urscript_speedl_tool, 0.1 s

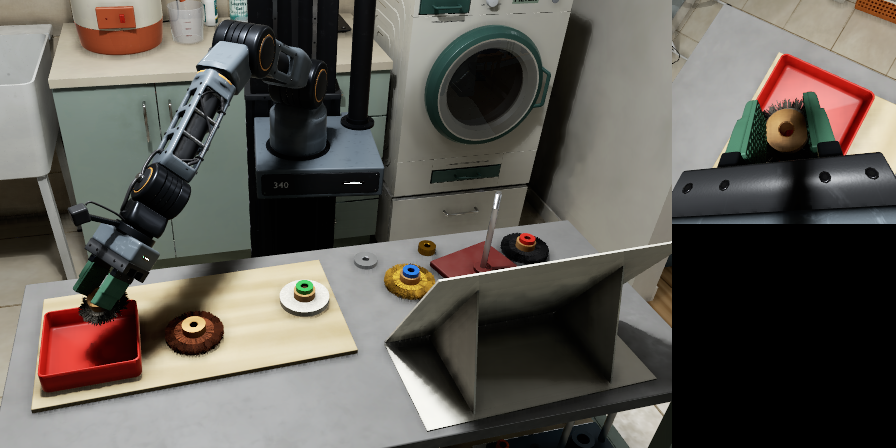R -346 675 771, -48 63 -61, -79 -1 61, 36. Camera 814, 2 57 82, 100 -4 0

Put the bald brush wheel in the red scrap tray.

speedl(in_tool([-0.023, 0.044, 0.107, -0.05, -0.05, 0.03]), a=5)
rq_move(255)
